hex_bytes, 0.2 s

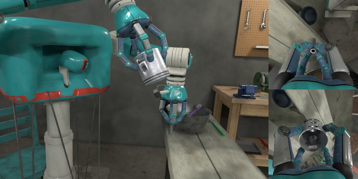R 31 34 472, 44 86 -26, 7 -32 -95, 54, tips 0 -37 122, 37 0 122, 0 30 122, -30 0 122. L 140 250 671, -1 100 0, -100 -1 8, 7, tips 0 10 122, 10 0 123, 0 -10 123, -10 0 123. Camera 331, 1 21 98, 100 -4 0

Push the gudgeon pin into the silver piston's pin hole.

8008008007C37CD845B0F8008008008008007F38008008008008007F38457F05BA74C8AF802FFF800800800800800800800800800800800800
